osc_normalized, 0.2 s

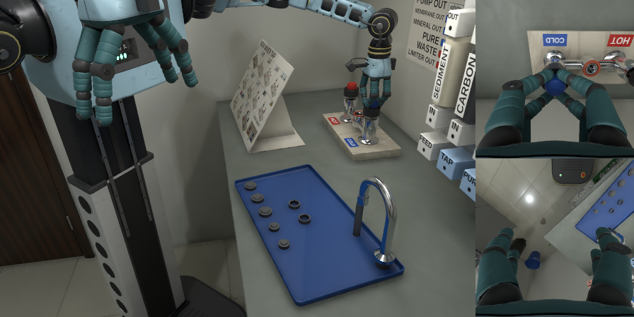R 366 -187 445, 0 0 -100, 0 100 0, 112, tips 19 -66 131, 19 66 131, -19 66 131, -19 -66 131. L 399 578 161, 0 0 -100, -68 73 0, 3, tips 19 10 130, 19 -9 130, -19 -9 130, -19 10 130. Base. Camera 717 -435 586, -56 66 -51, 79 61 -7

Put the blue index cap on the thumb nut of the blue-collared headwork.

[0.000, 0.000, 0.000, 0.000, 0.000, 0.000, -1.00, 0.000, 0.000, 0.000, 0.000, 0.000, 0.000, 0.000, 0.000, 0.000, 0.000, 0.000, 0.000, 0.000, 0.000, 0.000, 0.000, 0.000, 0.000, 1.00, 0.004, 0.012, 0.002, 0.000, -0.008, 0.004, 0.000, -0.007, 0.004, 0.000, 0.006, 0.006, 0.000, 0.000, 0.000]
